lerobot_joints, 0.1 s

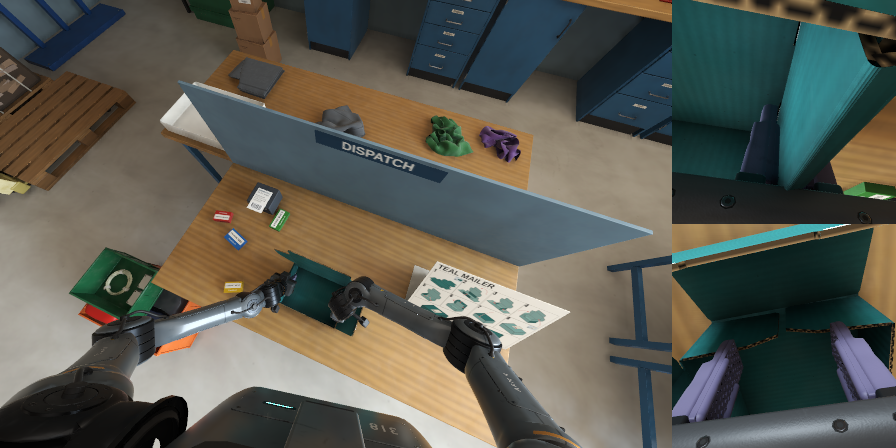R joints 27 14 -84 81 -57 -56 60, 234 -7 887, 0 -1 -100, -97 23 0, 74. L joints 4 40 -70 82 8 -32 58, 317 224 827, 44 -10 -89, 23 97 0, 14. Torso joints 707. Base. Head 10 69. Camera 215 10 1814, 36 6 -93, 18 -98 0
{"right_j1.pos": 26.7, "right_j2.pos": 14.2, "right_j3.pos": -84.5, "right_j4.pos": 81.2, "right_j5.pos": -57.4, "right_j6.pos": -56.2, "right_j7.pos": 59.7, "right_grip.pos": 79, "left_j1.pos": 4.4, "left_j2.pos": 40.3, "left_j3.pos": -69.8, "left_j4.pos": 82.3, "left_j5.pos": 7.9, "left_j6.pos": -32.0, "left_j7.pos": 57.8, "left_grip.pos": 15, "t1.pos": 707.2, "forward.pos": 0.0, "left.pos": 0.0, "turn_left.pos": 0.0, "pan.pos": 10.1, "tilt.pos": 68.8}

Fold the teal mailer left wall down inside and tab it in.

{"right_j1.pos": 26.7, "right_j2.pos": 14.4, "right_j3.pos": -84.6, "right_j4.pos": 81.4, "right_j5.pos": -57.3, "right_j6.pos": -56.1, "right_j7.pos": 59.7, "right_grip.pos": 79, "left_j1.pos": 4.5, "left_j2.pos": 38.5, "left_j3.pos": -70.3, "left_j4.pos": 78.4, "left_j5.pos": 8.8, "left_j6.pos": -29.1, "left_j7.pos": 57.2, "left_grip.pos": 12, "t1.pos": 705.8, "forward.pos": 0.1, "left.pos": -0.1, "turn_left.pos": 0.0, "pan.pos": 10.1, "tilt.pos": 68.8}
